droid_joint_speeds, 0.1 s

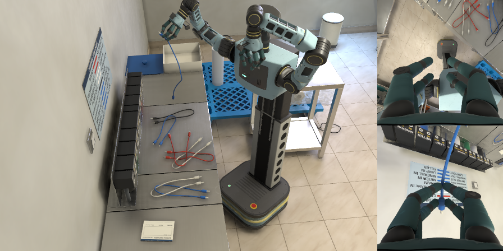R joints 117 103 -55 126 93 -101 -59, 344 -445 1426, 75 -16 -64, 21 98 0, 1, tips 19 -4 132, 19 13 132, -19 16 131, -19 -9 131. L joints 168 30 -118 83 -28 115 -39, 315 154 1501, 0 0 -100, 0 -100 0, 26, tips 19 21 131, 19 -21 131, -19 -21 131, -19 21 131. Torso joints 839. Base. Camera 1325 1016 2325, -45 -60 -67, -77 64 -6

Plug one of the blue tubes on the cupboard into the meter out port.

[0.23, 0.12, 0.05, -0.27, 0.05, -0.25, -0.40, 1.00, 0.000, 0.000, 0.000, 0.000, 0.000, 0.000, 0.000, 0.000, 0.000, 0.000, 0.000, 0.000, 0.00, -0.01, 0.00, -0.03, 0.00, 0.02, -0.01, 0.77, 0.000, 0.000, 0.000, 0.000, 0.000, 0.000, 0.000, 0.000, 0.000, 0.000, 0.000, 0.000, -0.006, 0.000, 0.000, 0.00]
